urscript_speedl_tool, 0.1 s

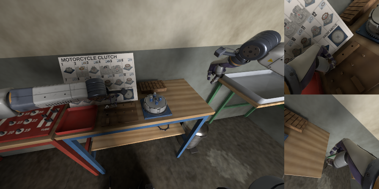R 368 286 453, 0 100 0, 3 0 100, 10, tips 15 29 124, 15 64 125, 6 44 74, -10 40 66, -21 39 60. L -161 430 408, 0 100 0, -1 1 -100, 0, tips 15 -36 124, 16 -58 126, 7 -44 69, -10 -40 61, -21 -40 55. Base. Camera 1309, 0 65 76, 100 0 0

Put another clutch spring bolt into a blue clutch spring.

speedl(in_tool([0.000, 0.000, 0.000, 0.00, 0.00, 0.00]), a=5) # right
rq_move(230) # right
set_thumb([0.000, 0.000, 0.000]) # right
set_index([0.000, 0.000, 0.000]) # right
set_middle([0.000, 0.000, 0.000]) # right
set_ring([0.000, 0.000, 0.000]) # right
set_little([0.000, 0.000, 0.000]) # right
speedl(in_tool([0.000, -0.001, -0.030, 0.00, 0.00, 0.00]), a=5) # left
rq_move(255) # left
set_thumb([0.000, 0.000, 0.000]) # left
set_index([0.000, 0.000, 0.000]) # left
set_middle([0.000, 0.000, 0.000]) # left
set_ring([0.000, 0.000, 0.000]) # left
set_little([0.000, 0.000, 0.000]) # left
set_base([0.000, 0.000, 0.00])
